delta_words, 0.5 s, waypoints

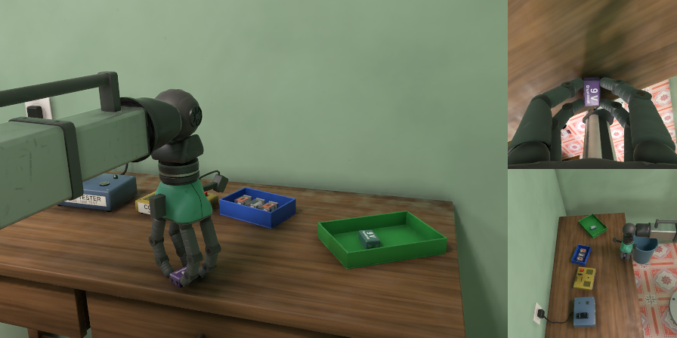R -115 390 715, 0 100 0, 73 0 -69, 23, tips 19 -20 147, 18 19 147, -18 19 147, -18 -21 147. Camera 411, -1 30 95, 100 2 0

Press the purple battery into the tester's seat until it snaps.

R right 0 close 18t500516494i500476489m500478491r500522491
